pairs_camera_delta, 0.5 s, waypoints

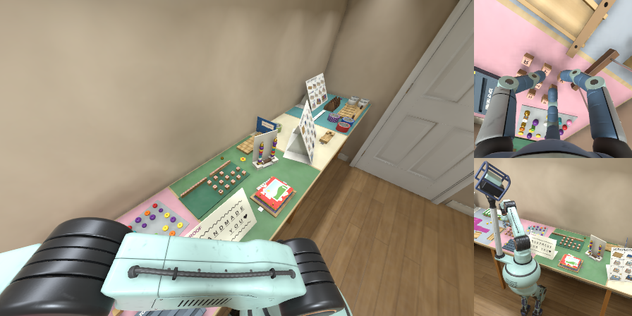R -510 477 437, -1 74 67, -74 -46 50, 29, tips 0 -23 147, 20 11 147, -20 11 147. Base. Camera 741, 0 -74 -67

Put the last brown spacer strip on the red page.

position x=+0 y=+0 z=+0 rotation rx=-0.3 ry=+0.8 rz=+0.1 thumb thumb_x=+0 thumb_y=+0 thumb_z=+0 index index_x=+0 index_y=+0 index_z=-1 middle middle_x=+0 middle_y=+0 middle_z=+0 | base forward=-1 left=+72 turn_left=-0.1
